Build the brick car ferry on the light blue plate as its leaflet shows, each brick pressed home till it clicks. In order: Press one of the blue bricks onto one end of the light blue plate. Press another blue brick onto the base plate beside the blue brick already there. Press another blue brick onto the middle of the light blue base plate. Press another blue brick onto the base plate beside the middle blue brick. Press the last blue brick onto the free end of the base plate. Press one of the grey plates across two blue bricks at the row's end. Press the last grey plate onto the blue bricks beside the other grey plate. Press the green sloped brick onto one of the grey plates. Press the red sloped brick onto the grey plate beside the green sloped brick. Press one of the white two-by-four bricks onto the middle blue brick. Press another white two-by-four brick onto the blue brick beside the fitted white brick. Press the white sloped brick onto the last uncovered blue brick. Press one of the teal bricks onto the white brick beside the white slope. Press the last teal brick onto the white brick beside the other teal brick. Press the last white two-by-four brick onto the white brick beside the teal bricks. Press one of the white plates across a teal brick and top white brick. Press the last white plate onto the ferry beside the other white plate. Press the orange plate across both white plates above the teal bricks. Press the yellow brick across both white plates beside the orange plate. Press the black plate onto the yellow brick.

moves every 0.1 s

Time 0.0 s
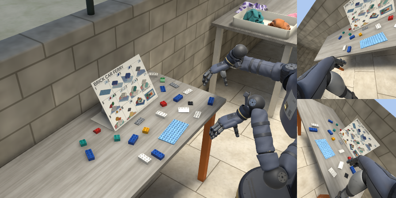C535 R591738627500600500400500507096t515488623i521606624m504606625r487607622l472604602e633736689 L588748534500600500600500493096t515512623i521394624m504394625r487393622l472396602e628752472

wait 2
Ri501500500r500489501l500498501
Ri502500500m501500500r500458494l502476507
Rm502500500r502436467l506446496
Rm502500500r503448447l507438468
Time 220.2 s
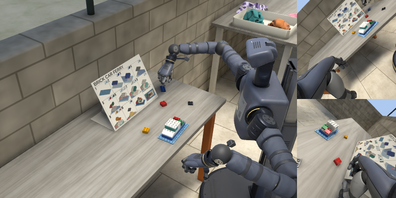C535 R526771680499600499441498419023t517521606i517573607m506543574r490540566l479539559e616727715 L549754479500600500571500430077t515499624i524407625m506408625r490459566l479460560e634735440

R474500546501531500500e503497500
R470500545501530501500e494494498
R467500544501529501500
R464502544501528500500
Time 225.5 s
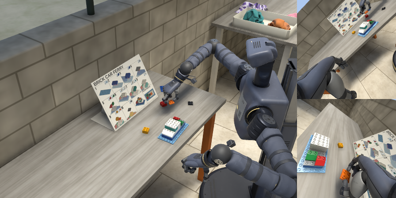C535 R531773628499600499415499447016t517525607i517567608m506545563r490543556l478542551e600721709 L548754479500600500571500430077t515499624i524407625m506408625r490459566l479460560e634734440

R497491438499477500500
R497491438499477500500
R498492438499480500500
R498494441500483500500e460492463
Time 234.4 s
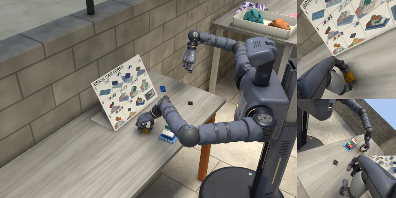C535 R566754688500600500474500403015t517526606i517567608m507544574r490540566l478539559e643728716 L496789592500600500595500470028t515475625i524432626m507432626r490460566l479461560e543728507

L500499500t501493498i500503499m500503498
L500496500t503475491i498510496m499510494r500500498l500500498
L500488500t505459481i497516493m499517491r500500497l501500497
L502478500501501500500t506457479i497520492m499520491
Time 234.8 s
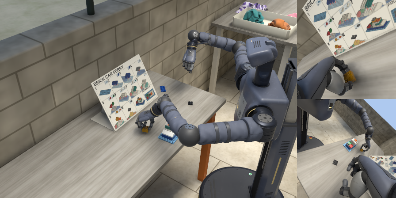C535 R566754688501600500474500403015t517526606i517567608m507544574r490540566l478539559e643728716 L496785592500600500595500470025t515472624i523432625m506432625r490460564l479461558e543727507

L512466501501503500500i498523492m499522491r500500497l501499497
L524458501500506500500t505459480i498524492m499523490r500500497e504475490
L538461502500508500500l500500498e505476489
L550469503499510500500r500500497l500500498e506480487
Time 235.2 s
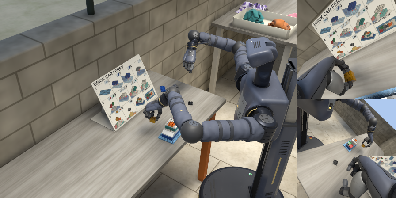C535 R566754688500600500474500403015t517526606i517567608m507544574r490540566l478539559e643729716 L509769593500600500592501461025t515472624i525433625m509432625r490460561l479460555e544718503

L555478502499510499500e505485490
L556485503500510499500t506458479i496522492m496523490r500499497l500499498e504489494
L548494502500508499500e503491497
L538502502500505499500
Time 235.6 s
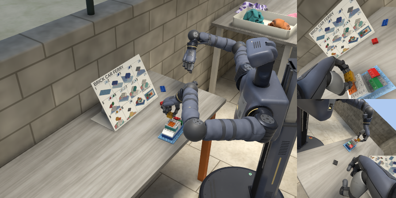C535 R566754688500600500474500403015t517526606i517567608m507544574r490540566l478539559e643729716 L531764593500600500586500449025t514472624i525433625m508432625r491459558l479459553e546713499

L522509501500503499500t507458479r499499498l500499498
L508512501
L502509500
hold
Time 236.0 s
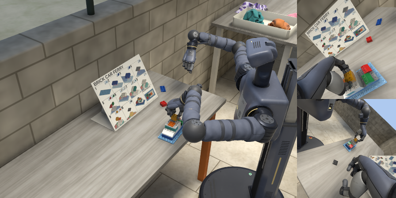C535 R566754688501600500474500403015t517526606i517567608m507544574r490540566l478539559e643729716 L535768594500600500585500448025t514472624i525433625m508432625r490458556l478458551e546714500

hold
hold
L499505499500498500500t508458479r500499500
L499509499500496501500
L499508498
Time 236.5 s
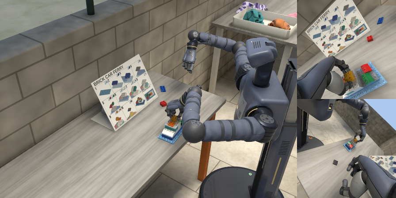C535 R566754688500600500474500403015t517526606i517567608m507544574r490540566l478539559e643729716 L535770593500600500587500450025t515473624i525433625m508432625r490458556l478458551e545715500

L499504498
L500502499
L500502500
hold
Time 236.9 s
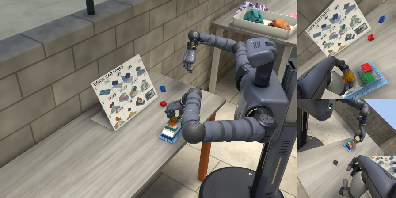C535 R566754688500600500474500403015t517526606i517567608m507544574r490540566l478539559e643729716 L534771593499600500587501451025t515473624i525433625m508432625r490457556l478458551e545716500

hold
L500505500
L501508500
L501510499
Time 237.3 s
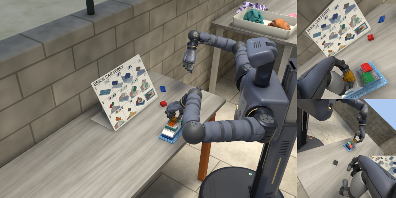C535 R566754688500600500474500403015t517526606i517567608m507544574r490540566l478539559e643729716 L535772593499600500587501451025t515473624i525433625m508432625r490457556l478458551e545717500

L500511500
Lt508458479
Lt506458479m497522490
hold
hold
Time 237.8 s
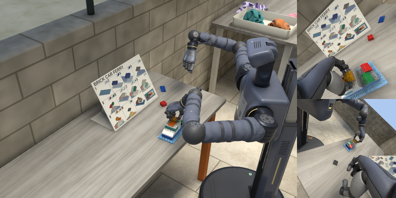C535 R566754688500600500474500403015t517526606i517567608m507544574r490540566l478539559e643729716 L535772593499600501587501451025t514473624i525433625m506433625r490457556l478458551e545717500

R498507492500499500500t499496500i499504499 L500505499t504467486i497517494m499517493
R497516483500498500500t499495500i499505499 L500501499499500500500t502488497i499506499m500506498
R497526473500495500500i499505500 L500500499t501501500i500499500m501500500
R498533464500492501500 L500499499t501502500i501498500m501498500
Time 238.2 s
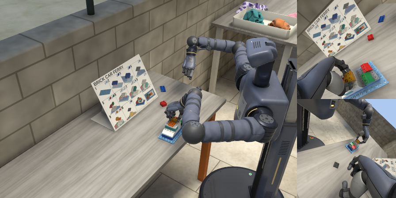C535 R565763679500600500480500402022t516521606i517572608m507544574r490540566l478539559e642729716 L535772593499600500587501450028t514475624i525432625m507431625r490457556l478458551e545717500

R498537460499491501500 L500490499t500503500i501497500m500497500
R498537461499492500500 L500480497t500503500i500496500m500496500
R499532466499493500500 L502476483500501500500t500509500i499492500m500492500r500500503l500500503e509485480
R499525473499495501500 L505479465500502500500t500507500i499494500m500495500r500501504l500501503e516489462
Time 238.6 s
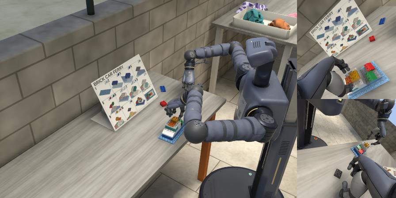C535 R564778664501600499492499400023t516521606i516573608m507544574r490540566l478539559e636729716 L535764588499600500586501450040t514481624i525426625m507425625r490458557l478459552e547713496

R499517480499497501500 L507485451501502500500t501504500r500502507l501502506e524496448
R499511486 L508491443500503500500r500501504l500501503e532502441
R500506493500499500500 L508494440499504500500r500500504l500500503e541506437
L508495440500505499500i499500500r500500502l500500502
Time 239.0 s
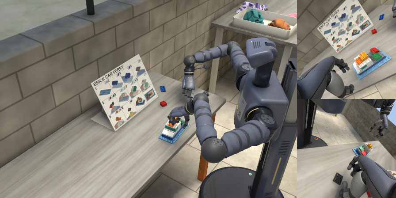C535 R564783658500600499494499400023t516521606i516573608m507544574r490540566l478539559e632729717 L538760562498600500584502445044t515483624i524424625m507424625r490459563l478460557e561713471

L508496440500505499500r500500502
L508497440499504499500r500500502
L507496440499504499500r500500502l500500501
L507496441499505499500r500501501
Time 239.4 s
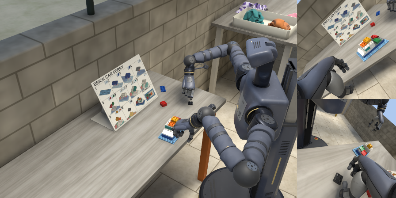C535 R564782658500600498494498400023t516521606i516573608m507544574r490540566l478539559e632729716 L541758536499600500580501440044t515483624i523424625m507424625r490459566l478460559e587721448

L508496441499505500500r500501501
L508495440500505500500l501501501
L507495440500505499500
L507496440499505499500
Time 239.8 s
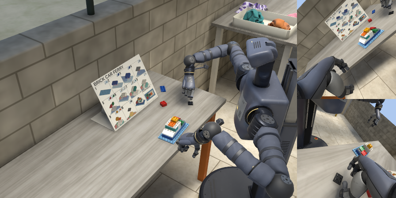C535 R564782658500600498494498400023t516521606i516573608m507544574r490540566l478539559e632729716 L544756509500600501575501434044t515483624i523424625m507424625r490460566l479461560e615728440

L507496441499504500500e543513500
L507496444499503500500e534513501
L507497452499503499500e522509502
L505498461499502499500
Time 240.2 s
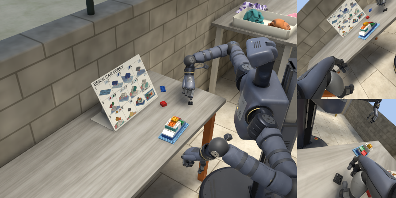C535 R564782658500600498494499400023t516521606i516573608m507544574r490540566l478539559e632729716 L547754486500600500572501430044t515483624i523424625m507424625r490460566l479461560e631733440

L503498472499501500500
L502499482499501500500
L501500491
hold
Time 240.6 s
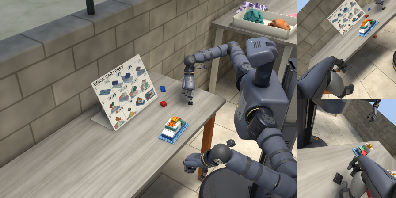C535 R564782658500600499494499400023t516521606i516573608m507544574r490540566l478539559e632729716 L548754479500600500571500430044t515483624i523424625m507424625r490460566l479461560e634734440

hold
hold
R500508500
R501517500
R501523500500501501500
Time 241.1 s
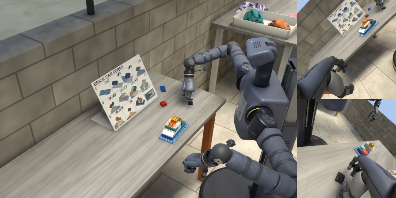C535 R564787658500600498494498400023t516521606i516573608m507544574r490540566l478539559e632729716 L548754479500600499571500430044t515483624i523424625m507424625r490460566l479461560e634734440

R500524501
R501519501
R500513500
R500506500
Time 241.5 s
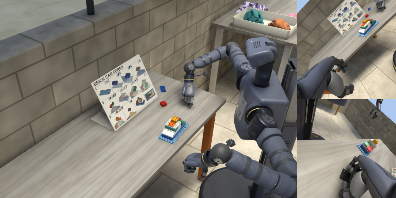C535 R564795659499600498493498400023t516521606i516573608m507544574r490540566l478539559e632730716 L548754479500600499571500430044t515483624i523424625m507424625r490460566l479461560e634734440

R500502500
hold
hold
R500500500500499499500t501504500i501496500
Rt501505500i501495500
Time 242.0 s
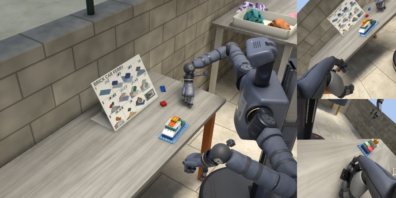C535 R564795659500600498494498400020t517523606i517571608m507544574r490540566l478539559e631730716 L548754479500600499571500430044t515483624i523424625m507424625r490460566l479461560e634734440

Ri501495500
Ri500495500
Ri500495500
Rt499499500i500498499
R500499500t500502499i501497498m500500498r500500498l501500498
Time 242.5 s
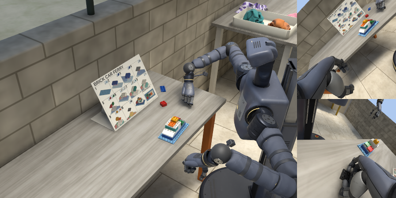C535 R564795659500600498494498400016t517524607i517567608m507544574r490540566l478539559e631730716 L548754479500600499571500430044t515483624i523424625m507424625r490460566l479461560e634734440

R500496500t500504498i501496497m500500497r500500497
R499488498500501500500m500500497l501501497
R497481493500502501500t500505498i501494498m500500497r500500497
R491476478500504501500i501493498m500500497r500500497l501500497
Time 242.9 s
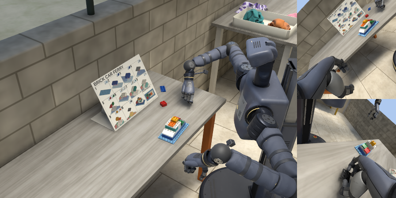C535 R563789656499600499492499400016t517525607i518567608m507544570r490540562l479540556e631730716 L548754479500600499571500430044t515483624i523424625m507424625r490460566l479461560e634734440

R483473462500507500500m500500497l500500498e473494498 Le500500499
R479475452500509499500t500505498m500500497r500500497l500500498e462490495
R477477448500511500500m500500497l500500498
R477479446499513500500
